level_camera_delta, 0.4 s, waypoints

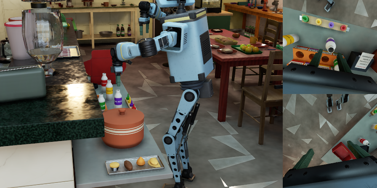R 24 497 2902, 0 100 0, -39 -1 -92, 110. L -152 723 2285, 0 100 -1, 20 -1 -98, 47. Base. Camera 917, 0 33 94, 100 0 0

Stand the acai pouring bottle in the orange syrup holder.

R500500500 L499520496 B500500500
